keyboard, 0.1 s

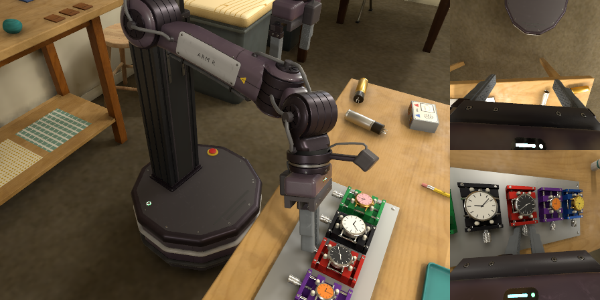R 141 514 353, 6 87 -50, -48 -41 -78, 17. L 140 369 720, 0 100 0, 63 0 78, 110. Camera 1344, 0 67 75, 100 0 0

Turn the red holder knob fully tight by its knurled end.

R> i2 l1 x17
